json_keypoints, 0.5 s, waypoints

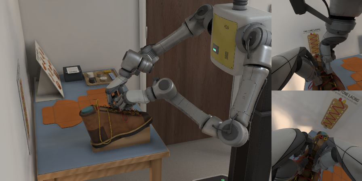R 634 -12 192, -12 15 -98, 99 1 -12, 0, tips 18 44 123, 20 57 124, 7 48 68, -11 46 60. L 627 21 206, 41 -45 -79, -91 -12 -40, 4, tips 17 -36 122, 18 -65 124, 7 -47 80, -11 -43 71. Base. Camera 941 1406 935, -24 -88 -41, -96 27 -2
{"right": {"points": [648.4, -29.6, 310.0, 624.4, -12.2, 193.3, 644.3, -11.9, 191.0], "thumb": [18.4, 43.7, 123.0], "index": [20.3, 56.7, 124.3], "middle": [7.0, 48.3, 67.6], "ring": [-10.8, 46.3, 59.9]}, "left": {"points": [577.4, 75.8, 300.5, 615.9, 19.7, 200.9, 637.7, 22.7, 210.6], "thumb": [17.3, -36.0, 122.0], "index": [18.5, -65.5, 123.8], "middle": [6.9, -47.1, 79.9], "ring": [-10.6, -43.1, 71.2]}, "base": [0.0, 0.0, 0.000]}

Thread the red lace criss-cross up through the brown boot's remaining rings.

{"right": {"points": [660.2, -28.6, 315.7, 626.2, -17.7, 200.7, 645.8, -17.6, 196.6], "thumb": [19.4, 54.6, 118.1], "index": [21.6, 46.3, 118.8], "middle": [7.1, 48.3, 67.5], "ring": [-10.8, 46.1, 60.1]}, "left": {"points": [578.6, 75.4, 297.3, 616.7, 11.8, 202.2, 638.6, 15.3, 211.7], "thumb": [17.1, -36.0, 122.5], "index": [18.4, -65.2, 123.7], "middle": [6.8, -47.3, 79.4], "ring": [-10.5, -43.1, 71.3]}}
